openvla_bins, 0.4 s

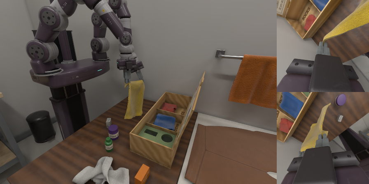R -63 -64 747, 1 91 41, -91 18 -37, 4. L 25 -85 918, 41 89 22, -91 40 7, 3. Base. Camera 532, -1 -91 -41

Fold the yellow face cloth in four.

119 127 137 128 122 125 3 123 113 133 150 149 155 0 128 128 128
